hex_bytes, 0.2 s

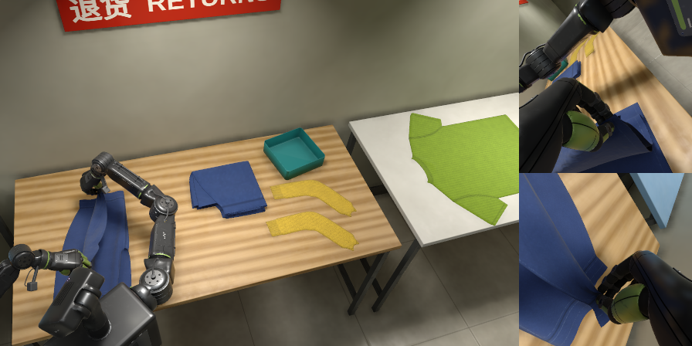R -553 1570 1172, 15 93 32, -94 24 -25, 0, tips 16 45 122, 19 60 125, 4 57 125, -12 53 122, -28 55 109. L -506 1505 757, 21 98 7, -93 22 -29, 0, tips 15 -44 122, 20 -59 125, 5 -59 125, -13 -53 122, -28 -54 109. Base. Camera 1673, 6 77 64, 100 -8 0

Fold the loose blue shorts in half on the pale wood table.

8108068248757F07D4FFF8008008008008008008008008008008008008008008008097E185F8557FF802FFF800800800800800800800800800800800800800800800800800800
